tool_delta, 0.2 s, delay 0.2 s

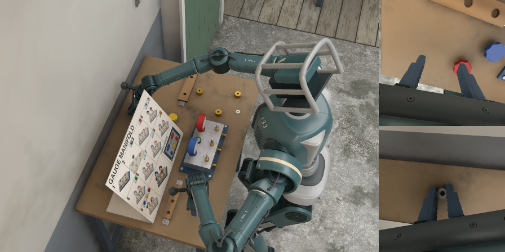R -279 1769 1200, -47 88 -2, -2 1 100, 16. L 3 1722 731, 0 100 0, 22 0 98, 56. Base. Camera 1784, -1 85 53, 100 1 0

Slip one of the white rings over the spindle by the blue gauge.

R503501469500500500484 L500500500 B500500500
